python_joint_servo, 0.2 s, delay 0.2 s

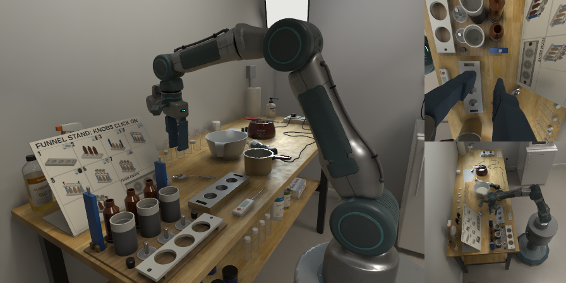R joints 4 20 82 -3 74 106, 599 -55 213, 6 -5 -100, 94 -33 7, 38. Torso joints 107. Base. Camera 29 628 484, 50 -81 -29, -86 -52 -4
arm.servo_j([0.078, 0.353, 1.424, -0.045, 1.298, 1.845])
arm.gripper.move(0.038)
torso.move(0.107)
base.move(0.000, 0.000, 0.000)

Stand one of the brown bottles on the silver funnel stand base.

arm.servo_j([-0.066, 0.395, 1.337, -0.076, 1.334, 2.278])
